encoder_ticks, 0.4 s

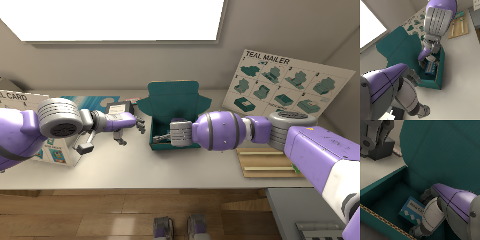R joints 79 27 -92 113 17 -85 91, 438 -7 820, 0 0 -100, 100 -1 0, 68, tips 15 5 125, 21 88 125, 4 88 125, -12 89 122. L joints 74 72 -69 132 63 -49 12, 386 160 920, 0 0 -100, -64 76 0, 60, tips 15 -9 124, 21 -84 125, 4 -84 125, -12 -85 122. Torso joints 452. Base. Camera 150 -5 1329, 59 -4 -80, -7 -100 0
2948,2351,997,3328,2246,1075,3085,68,15,5,125,21,88,125,4,88,125,-12,89,122,2892,2866,1261,3552,2767,1493,2184,60,15,-9,124,21,-84,125,4,-84,125,-12,-85,122,452,0,0,2048

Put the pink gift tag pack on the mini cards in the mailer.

2968,2356,1021,3364,2275,1038,3073,69,15,5,124,21,89,125,4,88,125,-12,89,122,2902,2902,1283,3539,2796,1493,2197,72,15,-4,124,21,-90,125,4,-90,125,-12,-91,122,452,0,0,2048
